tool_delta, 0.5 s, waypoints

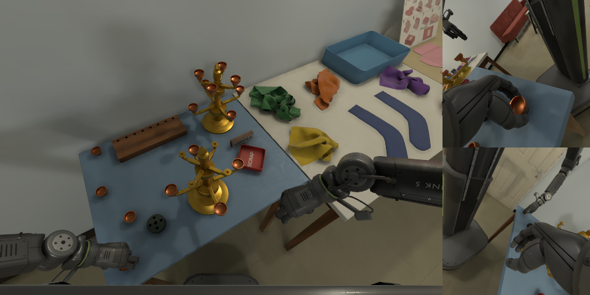R 181 546 168, 0 100 0, -97 0 -26, 20, tips 13 23 105, 20 56 105, 5 56 106, -8 34 55, -18 33 50. L -287 705 76, 0 100 0, -100 0 -2, 33, tips 13 -16 104, 20 -62 105, 5 -62 105, -8 -34 53, -18 -33 48. Base. Head 0 54. Camera 728, 0 81 58, 100 0 0

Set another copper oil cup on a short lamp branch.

R500500500500500500501t500500500i500500500m500500500r500500500l500500500 L493491457500500503485t500492499i499505500m500505499r500500497l501499497 B500500500 E501500
